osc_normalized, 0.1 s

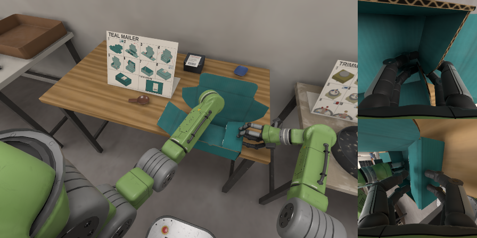R 549 -124 869, 15 78 -61, -2 -62 -79, 32, tips 18 -25 146, 18 23 145, -18 29 146, -18 -24 145. L 558 105 796, 7 26 -96, 2 96 26, 0, tips 18 9 147, 18 -4 144, -18 -3 144, -18 10 147. Base. Camera 101 21 1500, 57 19 -80, 31 -95 0

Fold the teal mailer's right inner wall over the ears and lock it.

[0.003, -0.012, -0.004, 0.045, -0.003, 0.001, 0.55, 0.000, 0.000, 0.000, 0.000, 0.000, 0.000, 0.000, 0.000, 0.000, 0.000, 0.000, 0.000, 0.000, 0.000, 0.000, 0.000, 0.000, 0.000, 1.00, 0.000, 0.000, 0.000, 0.000, 0.000, 0.000, 0.000, 0.000, 0.000, 0.000, 0.000, 0.000, 0.000, 0.000, 0.000]
